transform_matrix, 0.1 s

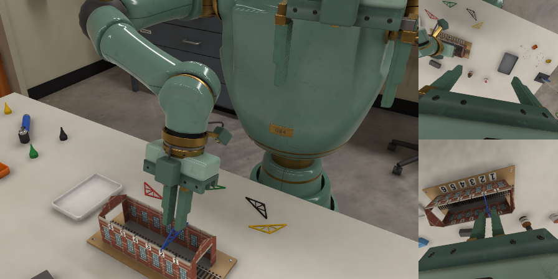R 576 -43 102, 26 -2 -97, 10 100 0, 14. L 542 161 365, 0 0 -100, 0 100 0, 110. Camera 984 230 550, -76 -39 -52, -46 89 0
right matrix: -0.961 0.099 0.259 0.576 0.097 0.995 -0.021 -0.043 -0.260 0.005 -0.966 0.102; gripper: 0.014
left matrix: -1.000 0.000 -0.001 0.542 0.000 1.000 0.000 0.161 0.001 0.000 -1.000 0.365; gripper: 0.110

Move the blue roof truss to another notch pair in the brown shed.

right matrix: -0.961 0.099 0.260 0.577 0.097 0.995 -0.020 -0.043 -0.261 0.006 -0.965 0.090
left matrix: -1.000 0.000 -0.001 0.542 0.000 1.000 0.000 0.161 0.001 0.000 -1.000 0.366
